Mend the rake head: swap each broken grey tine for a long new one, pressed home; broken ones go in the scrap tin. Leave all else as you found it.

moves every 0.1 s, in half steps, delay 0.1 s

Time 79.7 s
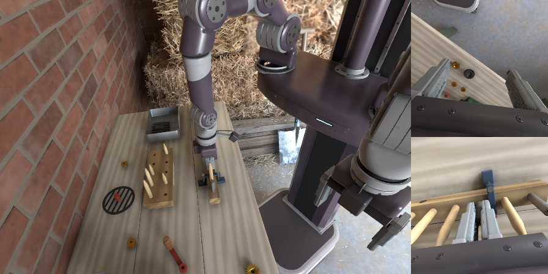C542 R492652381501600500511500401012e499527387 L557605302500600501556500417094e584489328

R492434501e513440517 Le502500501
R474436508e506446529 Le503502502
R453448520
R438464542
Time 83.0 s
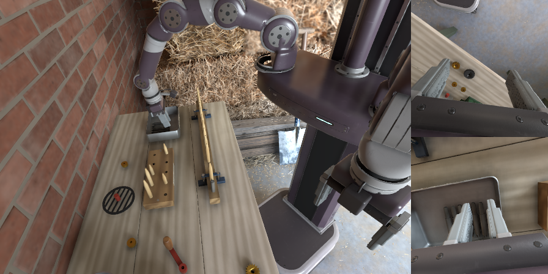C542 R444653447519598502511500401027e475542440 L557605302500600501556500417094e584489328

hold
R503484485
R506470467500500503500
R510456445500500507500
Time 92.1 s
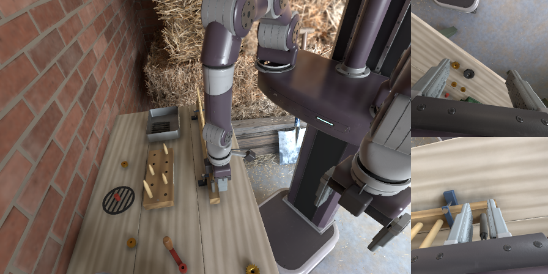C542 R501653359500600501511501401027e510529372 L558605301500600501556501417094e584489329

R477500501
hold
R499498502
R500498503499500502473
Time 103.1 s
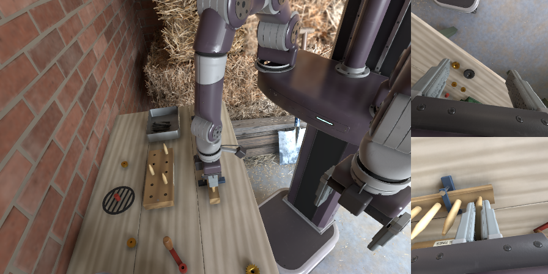C542 R494647358500600500511500401012e509525376 L558605302500600501556501417094e584489329

hold
hold
R502512501
R502524501
R502524501
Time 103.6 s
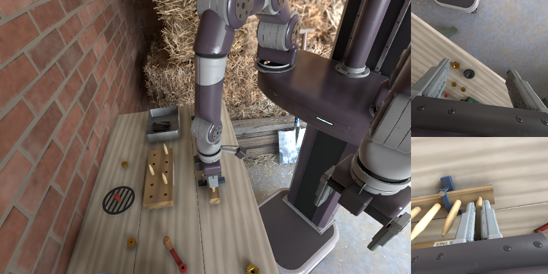C542 R494648358500600500511500401012e508526376 L558605302500600501556501417094e584489329

R502520501
R502516501
R502512501
hold
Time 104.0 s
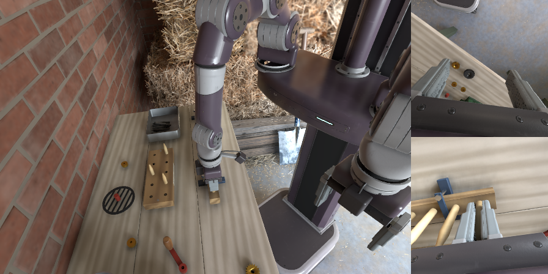C542 R494653358500600500511500401012e507530375 L558605302500600501556501417094e584489329

R502512501
hold
hold
R502504501
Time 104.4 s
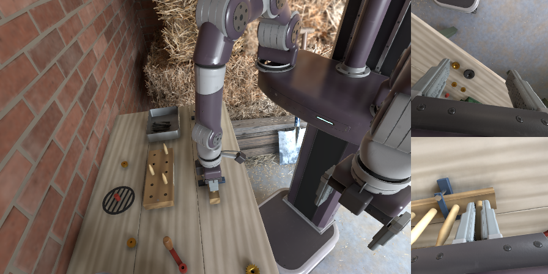C542 R494653358500600500511500401012e507530375 L558605302500600501556501417094e584489328

R502496501
hold
hold
hold
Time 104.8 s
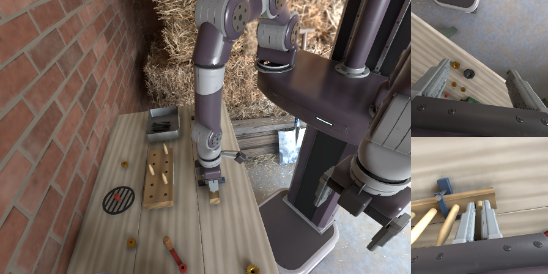C542 R494653358501600500511500401012e507530375 L557605301500600501556500417094e584489329

R502494501500500500515
hold
hold
hold
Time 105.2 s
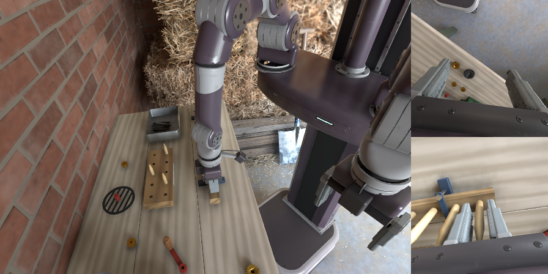C542 R494652358500600500511500401027e507529375 L558605301500600501556501417094e584489329

R500488500
R500468500
R500444503
R500420503
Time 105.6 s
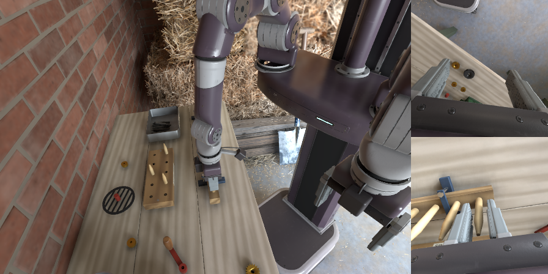C542 R494647358500600500511500401027e508526376 L558605301500600501556501417094e584489329

R502406501
R502406501
R499418502500500500530
R500440503
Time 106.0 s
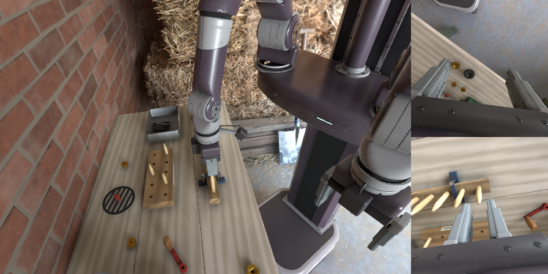C542 R494628358500600499511499401027e514511382 L558605302500600501556501417094e584489329

R502464501
R500484500
hold
hold
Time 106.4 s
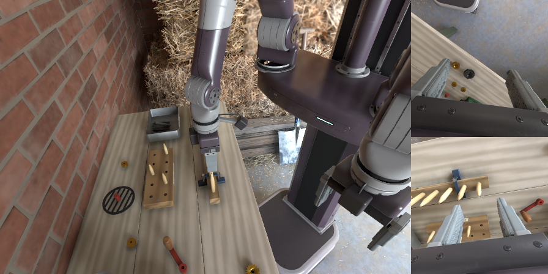C542 R494621358500600499511499401057e517504386 L558605302500600501556501417094e584489329

hold
hold
hold
hold
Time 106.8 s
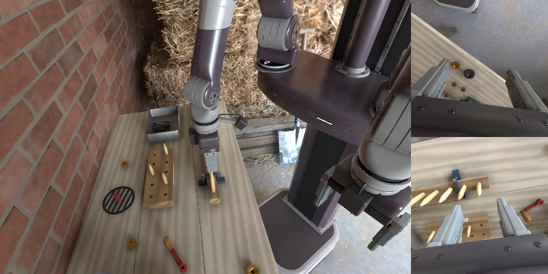C542 R494621358500600499511499401057e517504386 L558605302500600501556501417094e584489329

hold
hold
hold
hold
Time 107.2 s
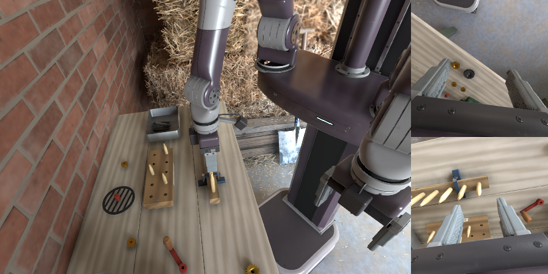C542 R494621358500600499511499401057e516505386 L558605302500600501556501417094e584489329

done
